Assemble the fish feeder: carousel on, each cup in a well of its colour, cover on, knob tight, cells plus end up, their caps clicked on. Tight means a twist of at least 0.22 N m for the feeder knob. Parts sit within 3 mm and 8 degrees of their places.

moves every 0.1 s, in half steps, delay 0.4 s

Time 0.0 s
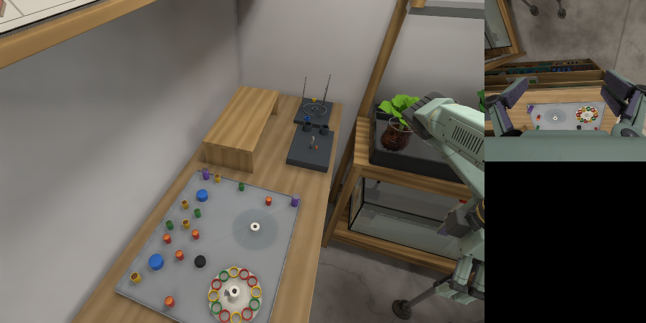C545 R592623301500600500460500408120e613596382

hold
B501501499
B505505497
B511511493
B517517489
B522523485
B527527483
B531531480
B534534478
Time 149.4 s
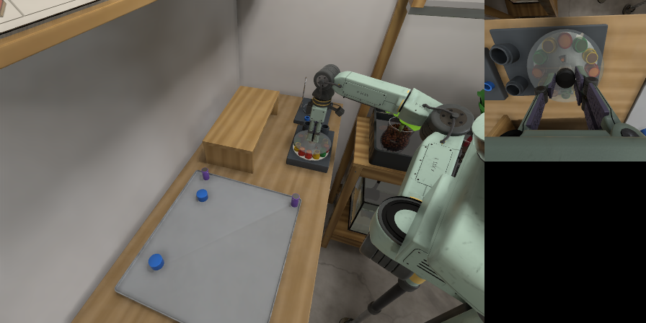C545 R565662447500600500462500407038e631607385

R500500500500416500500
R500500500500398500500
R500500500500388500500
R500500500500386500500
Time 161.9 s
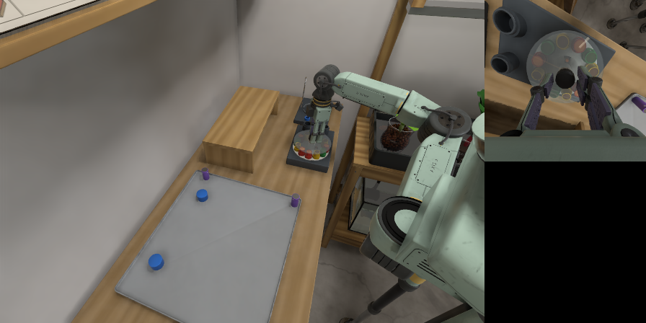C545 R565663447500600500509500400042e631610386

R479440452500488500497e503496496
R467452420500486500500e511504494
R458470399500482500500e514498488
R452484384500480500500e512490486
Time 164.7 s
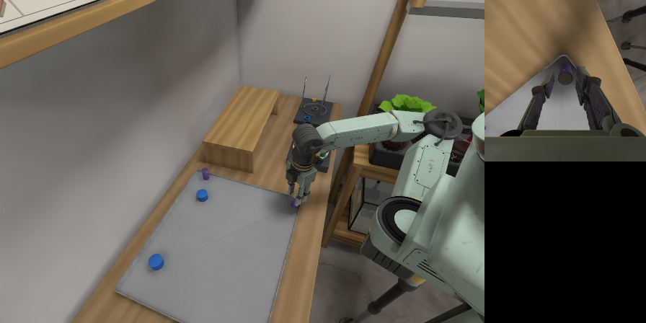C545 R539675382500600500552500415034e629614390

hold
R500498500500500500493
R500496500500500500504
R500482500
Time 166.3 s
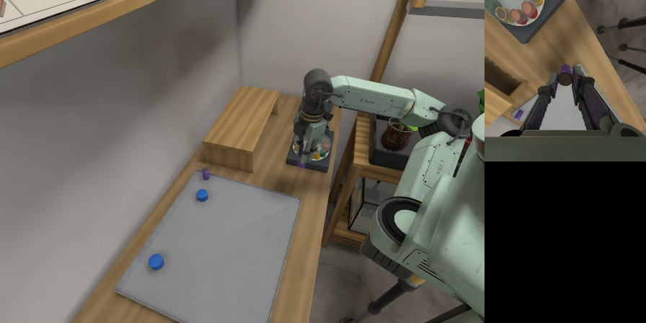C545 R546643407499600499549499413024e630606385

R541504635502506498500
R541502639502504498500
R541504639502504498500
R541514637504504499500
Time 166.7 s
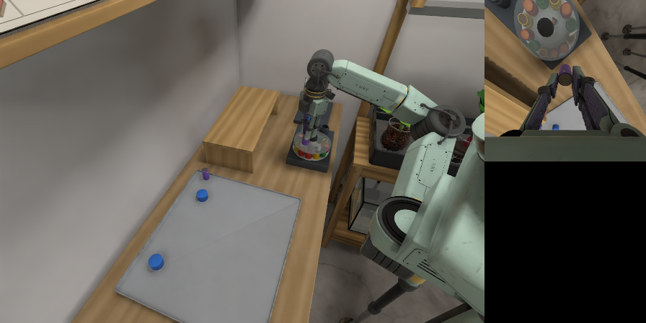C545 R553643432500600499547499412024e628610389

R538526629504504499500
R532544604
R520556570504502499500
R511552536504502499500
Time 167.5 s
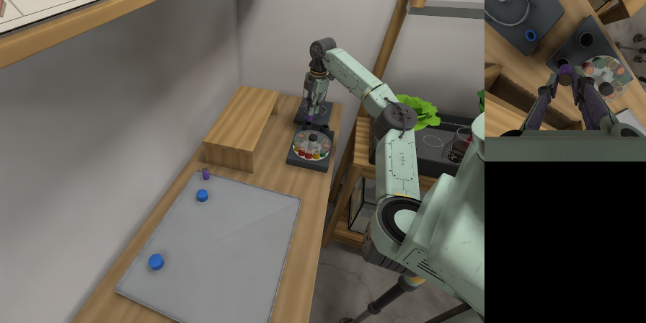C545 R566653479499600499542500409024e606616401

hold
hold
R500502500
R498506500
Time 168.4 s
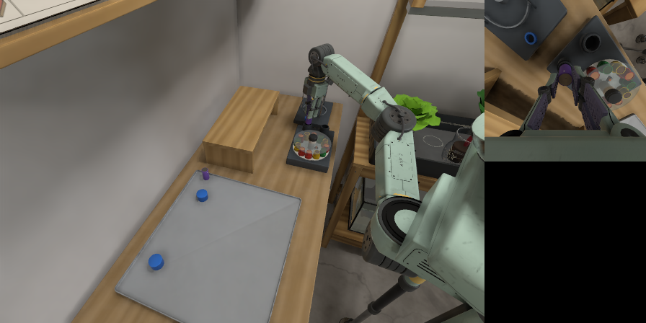C545 R566657479500600500542500409024e607618402

R500522500
R500520500
R500518500
R500510500
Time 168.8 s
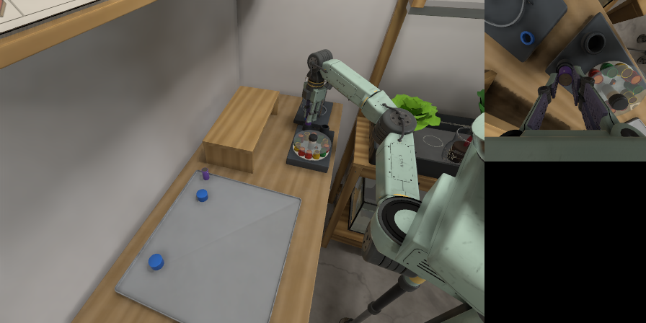C545 R566663479500600500542500409024e609621402

hold
hold
R500500500500500500511
hold
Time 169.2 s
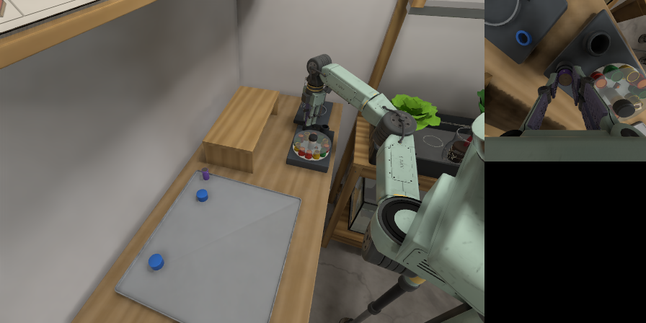C545 R566667479500600500542500409024e610623402

hold
hold
hold
hold
R500492500
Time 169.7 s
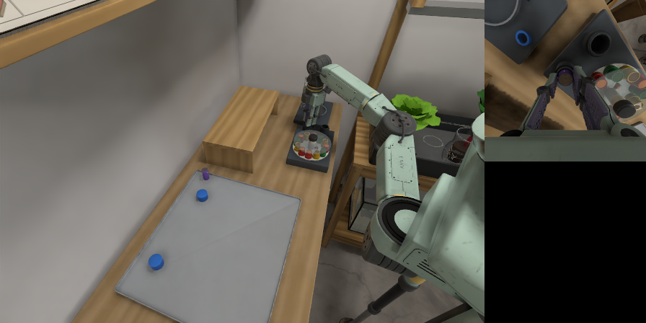C545 R566667479500600500542500409034e610623402

R500476500
R495452495
R486428488
R466416471500500500504
R439424449
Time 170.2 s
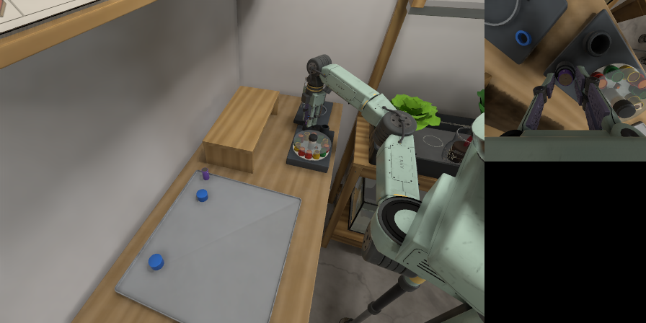C545 R566666479500600500542500409035e609623402

R417448431
R403470419
R399488415e490494501
R391496412
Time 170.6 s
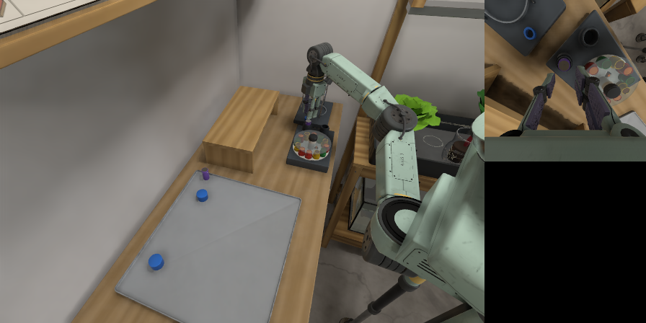C545 R561651475500600500542500409039e606614400

R391500416
R388502421
R386502425498498502500
R381502430
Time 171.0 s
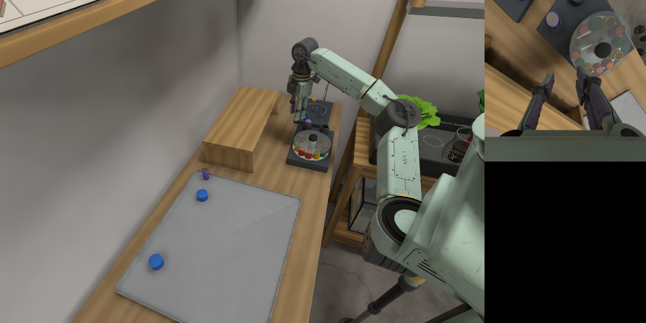C545 R544645460500600501542500409039e606611400

R382500437
R377500440
R374500446
R373500453500498500500e391502496
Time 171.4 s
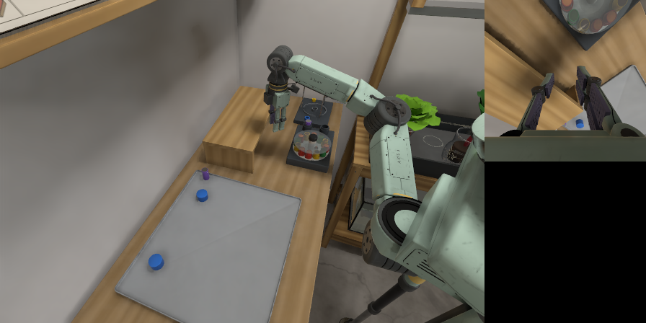C545 R518645441500600500542500409039e593609402

R371504457e382508491
R371514457
R378532460
R384552463
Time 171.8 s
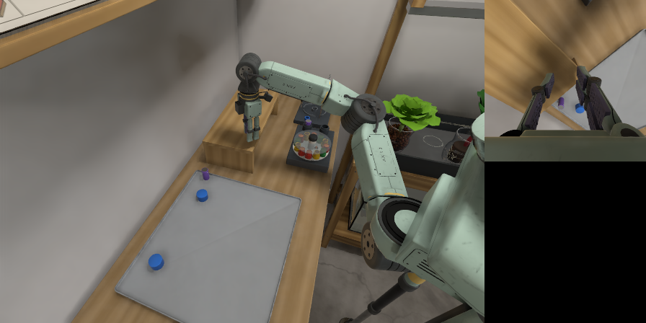C545 R496645431500600500542500409039e578608402

R407574472
R438588483
R467582493
R486564498
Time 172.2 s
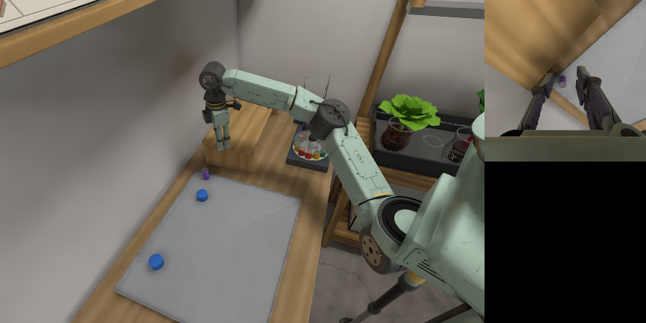C545 R470648421501600499543499410039e554610398

R498536500
R502516500
hold
R500500500
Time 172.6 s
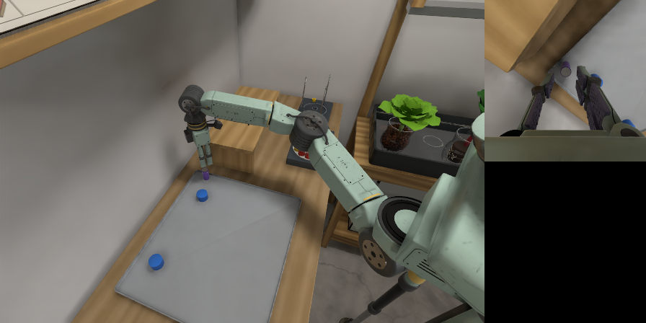C545 R455666417501600499543499410039e542619396

hold
R498504498
R497512495
R497522495
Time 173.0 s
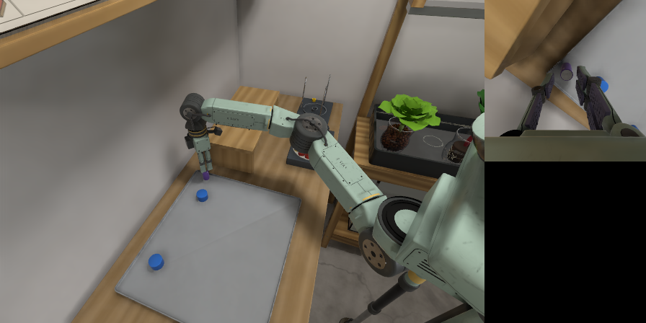C545 R455669416500600500543500410039e543620397

R498528498
R500528500
R500520500
R500510500500500500478
hold
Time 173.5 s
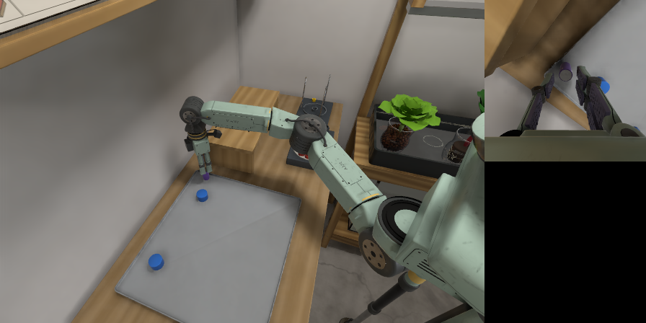C545 R455673416500600500543500410039e543622397

hold
hold
hold
hold
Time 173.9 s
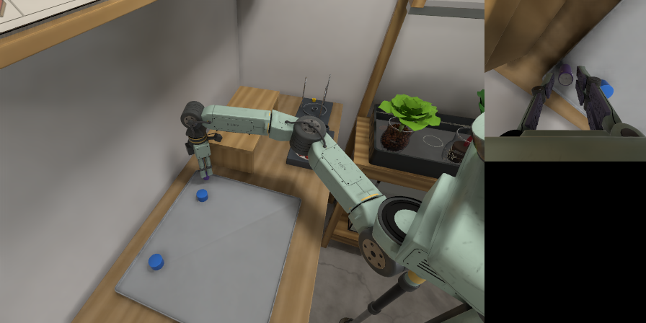C545 R455675416500600500543500410034e543623398

hold
hold
R500492500500500500504
R500478500
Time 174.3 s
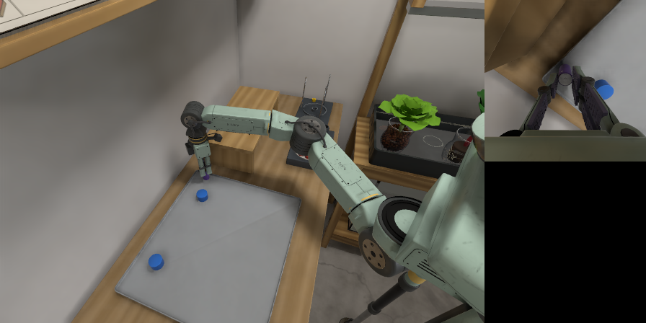C545 R455675416500600500543500410024e543623398

R502452500
R504424503
R511398506
R525384510
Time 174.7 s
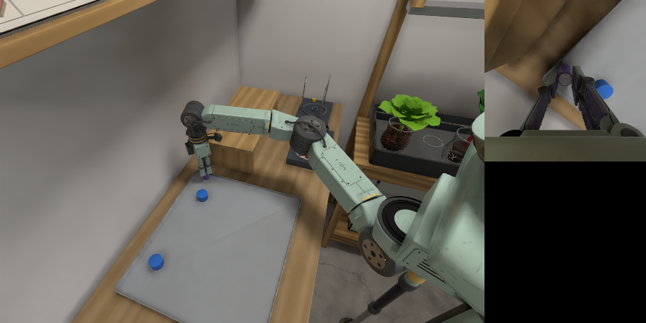C545 R455674416500600500543500410024e543622397

R546384519
R570394530
R593422540
R609454546
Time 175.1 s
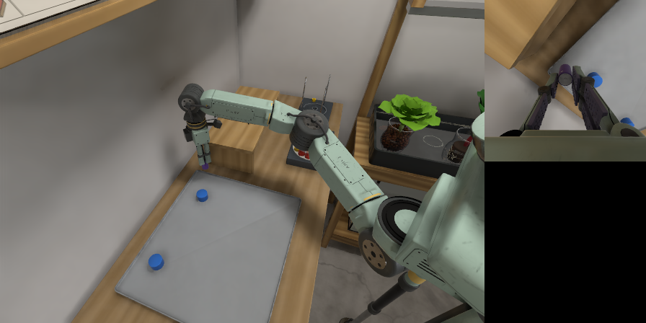C545 R457655417500600500543500410024e543613395

R620480552e603494527
R626494552
R624500552
R626502552
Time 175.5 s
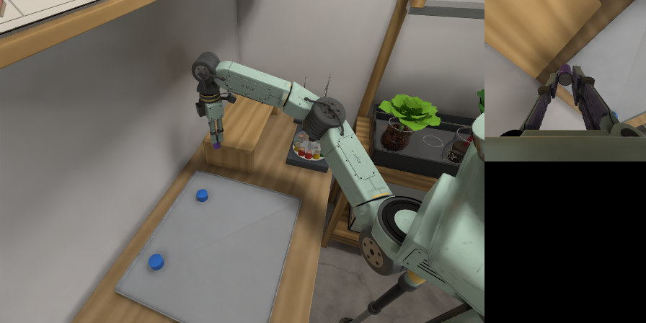C545 R475638424499600500543500410024e556605397

R624502552
R626502554
R624500554
R624500552
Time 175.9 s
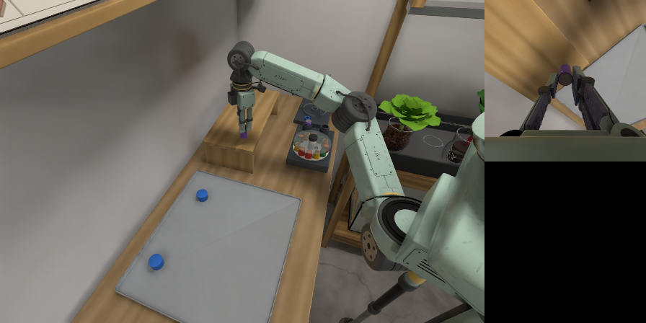C545 R500637435500600500543500410024e578605401

R622500552
R622500552e566512487
R622500552e561512485
R624500552e555510484
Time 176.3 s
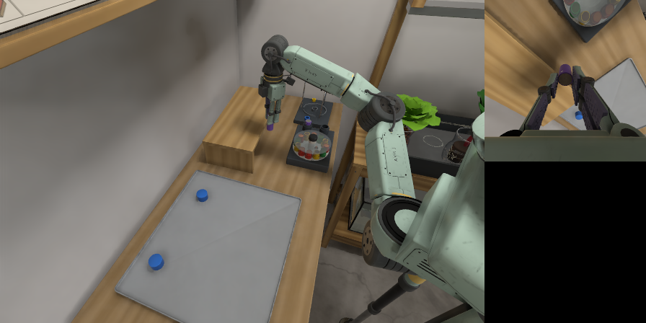C545 R526637447500600500543500410024e597606400

R624504552e546510486
R624510552
R618526549
R612544548
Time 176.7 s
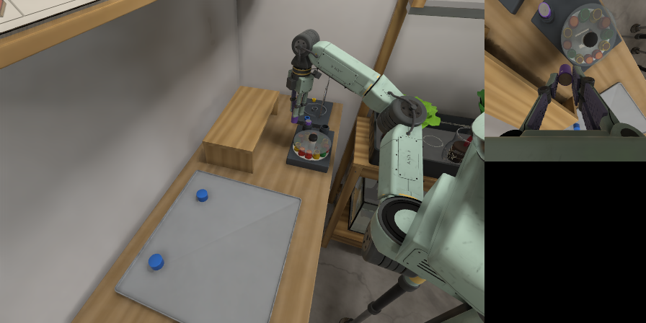C545 R548637457499600500543500410024e607608398

R589560539502502498500
R559570525
R531564512
R511546506
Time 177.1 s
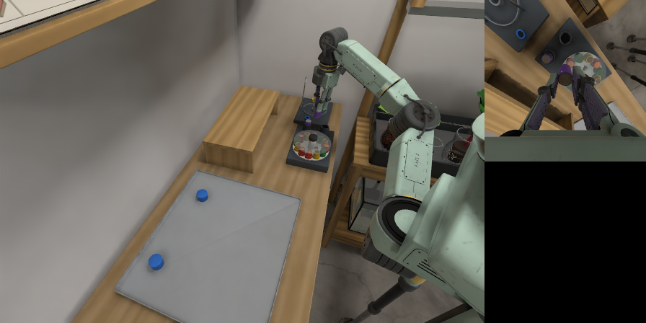C545 R575642469500600499543499410024e618612395

R504528503
hold
R498502500
hold
